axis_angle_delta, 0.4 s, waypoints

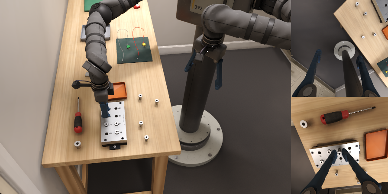R 633 -205 75, 0 0 -100, -80 -60 0, 17. L 403 104 232, 0 0 -100, -22 -98 0, 124. Camera 1118 259 916, -57 -32 -75, -50 87 0

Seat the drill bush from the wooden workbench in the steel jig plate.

right position: 0.1 0.0 -1.0; rotation: -0.09 -0.03 1.00 0.5; gripper: 1.3
